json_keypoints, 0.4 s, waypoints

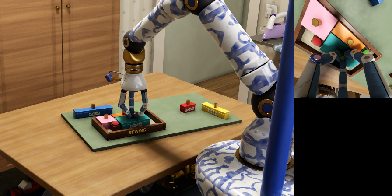R 546 56 61, -3 1 -100, -9 -100 0, 12, tips 0 -15 146, 12 5 145, -12 7 146. Base. Camera -575 1094 720, 66 -65 -37, -69 -72 4
{"arm": {"points": [550.1, 55.3, 180.8, 547.9, 72.1, 60.9, 545.0, 40.0, 60.8], "thumb": [0.0, -15.0, 145.9], "index": [12.4, 5.5, 145.4], "middle": [-12.1, 6.6, 145.6]}, "base": [0.0, 0.0, 0.000]}

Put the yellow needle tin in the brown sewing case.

{"arm": {"points": [549.6, 53.8, 192.2, 547.8, 75.3, 72.4, 544.0, 34.0, 72.2], "thumb": [0.0, -18.8, 145.9], "index": [16.6, 9.4, 145.9], "middle": [-16.6, 9.4, 146.0]}, "base": [-0.1, 0.0, 0.000]}
